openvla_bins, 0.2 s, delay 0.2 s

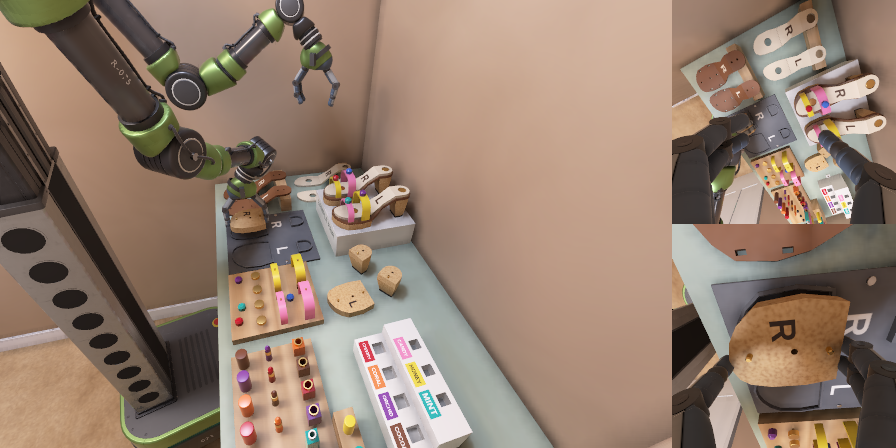R -297 -14 1055, 0 86 51, 95 -15 26, 106, tips 0 -61 146, 12 62 147, -12 62 147. L -60 -375 951, -5 76 64, 97 18 -15, 74, tips 0 46 145, 12 -45 147, -12 -45 147. Base. Camera 1539, 5 -76 -64

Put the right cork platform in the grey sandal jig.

127 134 133 128 128 128 185 128 128 128 128 128 128 128 128 128 128 128 128 128 128 128 150 128 128 128 128 128 128 128 128 128 128 128 128
